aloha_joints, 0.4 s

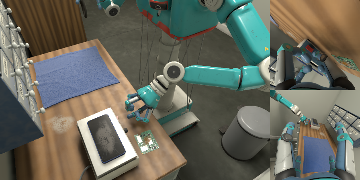R joints 28 20 3 135 78 -84 99, 382 -105 275, 29 92 -28, 85 -38 -36, 126, tips 0 -73 123, 72 0 123, 0 72 123, -72 0 123. L joints 2 67 -21 126 -163 52 -123, 458 393 41, 80 0 -61, -61 0 -80, 6, tips 0 0 123, 19 0 91, 0 -19 91, -19 0 91. Torso joints 432. Camera 611 748 586, -30 -61 -73, -88 47 -2
[0.029, 1.162, -0.370, 2.200, -2.851, 0.908, -2.142, 0.05, 0.000, 0.000, 0.123, 0.019, 0.000, 0.091, 0.000, -0.019, 0.091, -0.019, 0.000, 0.091, 0.488, 0.352, 0.057, 2.352, 1.365, -1.474, 1.732, 1.00, 0.000, -0.073, 0.123, 0.072, 0.000, 0.123, 0.000, 0.072, 0.123, -0.072, 0.000, 0.123, 0.432]

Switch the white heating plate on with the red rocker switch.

[0.032, 1.191, -0.361, 2.222, -2.812, 0.929, -2.139, 0.05, 0.000, 0.001, 0.123, 0.019, 0.000, 0.091, 0.000, -0.019, 0.092, -0.020, 0.000, 0.091, 0.488, 0.352, 0.057, 2.352, 1.365, -1.475, 1.733, 1.00, 0.000, -0.073, 0.123, 0.072, 0.000, 0.123, 0.000, 0.072, 0.123, -0.072, 0.000, 0.123, 0.432]
